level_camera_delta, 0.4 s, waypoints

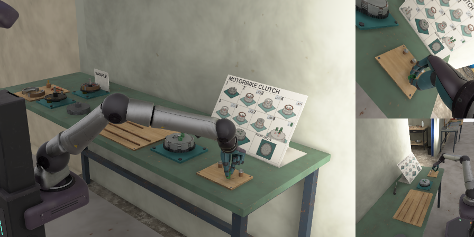R 185 751 1424, 0 100 0, 42 0 91, 8, tips 15 35 124, 23 58 125, 6 59 125, -10 40 57, -21 40 52. Base. Camera 787, 0 36 93, 100 0 0

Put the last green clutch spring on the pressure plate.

R474452535500498500492t501509498i499495498m500496498r500502499l500501499 B500500500
